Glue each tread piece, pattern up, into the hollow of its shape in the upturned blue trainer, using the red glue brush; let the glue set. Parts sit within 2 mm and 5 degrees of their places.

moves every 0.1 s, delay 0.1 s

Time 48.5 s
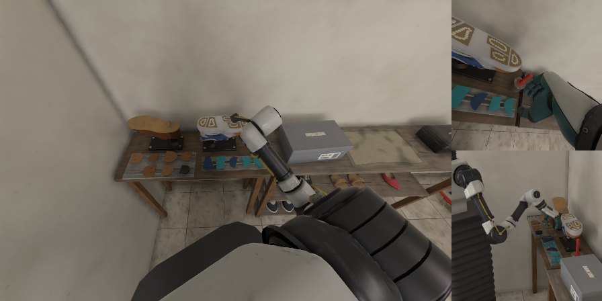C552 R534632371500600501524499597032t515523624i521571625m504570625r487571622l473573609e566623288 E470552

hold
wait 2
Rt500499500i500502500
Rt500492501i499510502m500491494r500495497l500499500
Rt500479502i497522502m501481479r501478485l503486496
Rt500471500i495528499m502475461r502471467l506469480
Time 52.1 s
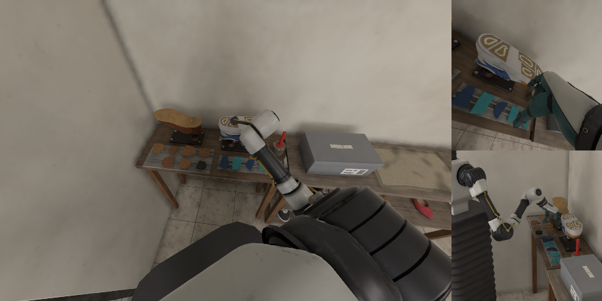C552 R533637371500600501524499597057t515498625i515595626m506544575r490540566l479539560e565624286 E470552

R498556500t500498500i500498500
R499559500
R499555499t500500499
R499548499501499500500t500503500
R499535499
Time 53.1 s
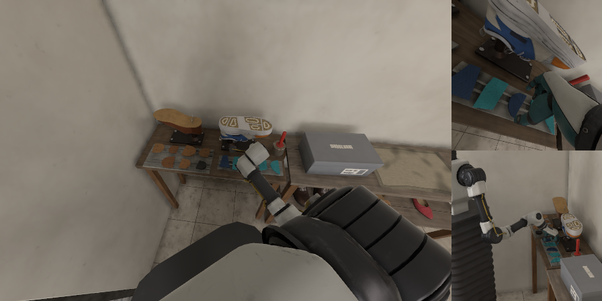C552 R533673372500600501523499597047t515504625i515586626m506544574r490540565l478539559e557631272 E470552

hold
R500502499
R500509499
R500515499
R500517499
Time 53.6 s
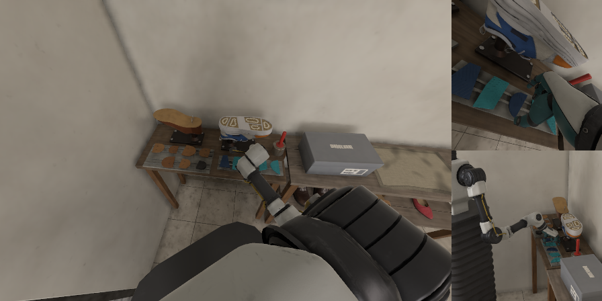C552 R533676371500600501523499597052t515501624i515592625m506544574r490540566l478539560e557631272 E470552

R499514500
R499512500
R499508500
hold
hold
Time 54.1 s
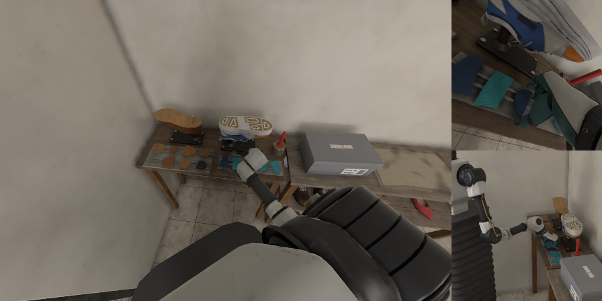C552 R533683372500600501523499597052t515501624i515592625m506544574r490540566l478539560e555631271 E470552

hold
Rt500505500i500494500
hold
Rt500505500i500494500
Rt500504500i500494500
Rt500501500i500498500
Rt500505500i500494500m500500498r500500499l501500499
Rt500507500i500493500m500500497r500500497l501500497
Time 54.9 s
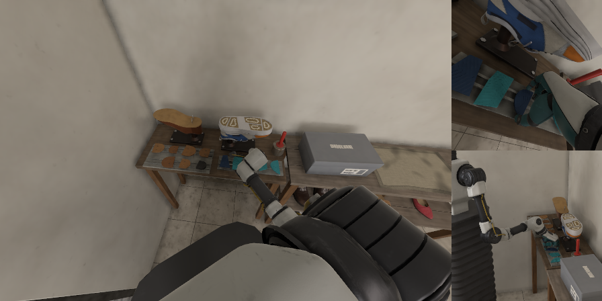C552 R533682372500600501523499597045t515505624i515586625m506544574r490540566l478539560e555631271 E470552

Rt500508500
Ri500493500m500500497r500500497l500500497
Rm500500497r500500497l500500498
Rm501500497l500500498
Rm501500497r500500497l500501498
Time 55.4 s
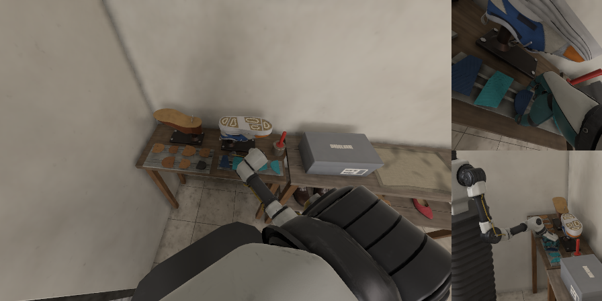C552 R533682372500600501523499597044t515506624i515585625m506544569r490540561l479539555e555631271 E470552

hold
Ri501493500m500500497r500501498l500501498
hold
hold
R500499500
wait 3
R500491499
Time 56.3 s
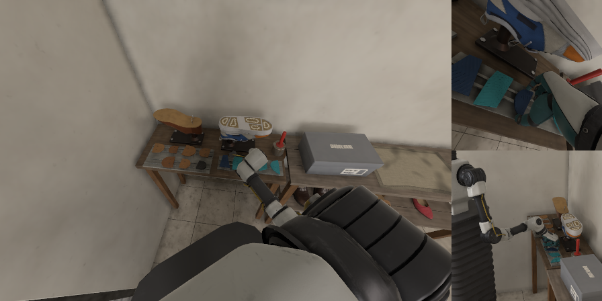C552 R533683372500600501523499597044t515506624i515585625m507544565r490541558l478541553e555631271 E470552

R500482499
R499470500
R499460500
R499448500500499500500
R499441500499498500500
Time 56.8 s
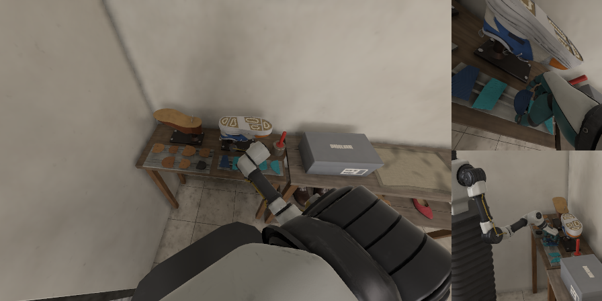C552 R533670371500600502523499597044t515506624i515585625m507544565r490541558l478541553e558630272 E470552

R499436500499497500500
R498437500
R494440504500498499500
R488448512500498500500
R478464524500498500500
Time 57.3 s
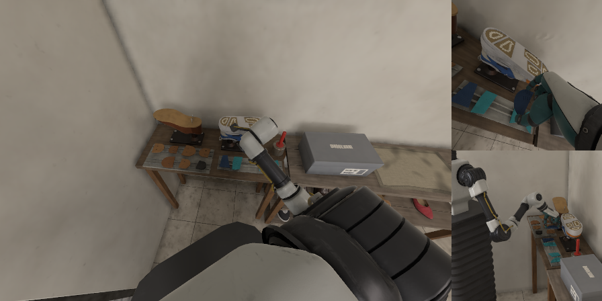C552 R532640373500600502519498598044t515506624i515585625m507544565r490541558l478541553e564626283 E470552

R469480535499498500500
R461492543499498500500
R458497547500498500500
R458500547
R459500546501499499500
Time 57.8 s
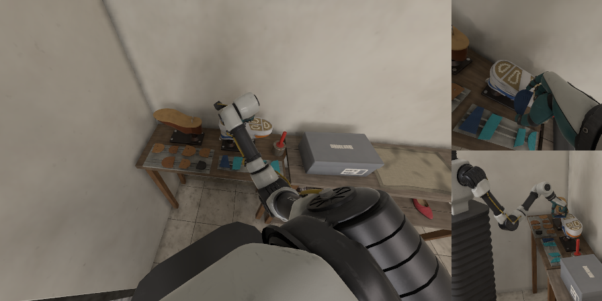C552 R516633392500600500516500599044t515506624i515585625m507544565r490541558l478541553e539623300 E470552

R462500542501499499500
R468501535501498500500
R478504524
R488508513
R496511504
